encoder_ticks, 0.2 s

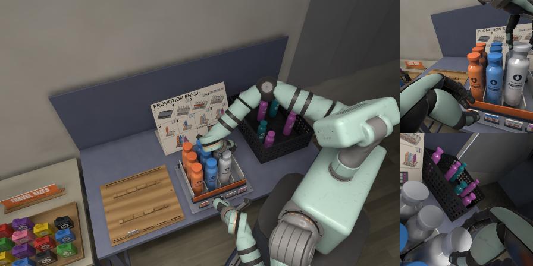R joints 99 17 -112 80 -106 111 -35, 404 -71 264, -1 0 -100, -31 -95 0, 38, tips 12 14 104, 20 65 105, 5 65 105. L joints -17 22 -25 139 33 -76 74, 291 108 225, 8 -57 -82, -99 -16 1, 13, tips 13 -27 104, 20 -52 106, 6 -52 105. Torso joints 439. Base. Camera 48 576 1348, 38 -49 -79, -80 -60 -1
3176,2241,779,2959,839,3309,1653,38,12,14,104,20,65,105,5,65,105,1851,2294,1764,3631,2419,1181,2890,13,13,-27,104,20,-52,106,6,-52,105,439,0,0,2048

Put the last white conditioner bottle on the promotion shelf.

3150,2228,770,2941,830,3289,1664,23,15,41,97,18,50,102,4,51,101,1850,2295,1763,3632,2419,1182,2889,12,13,-27,104,20,-52,106,6,-52,105,439,0,0,2048
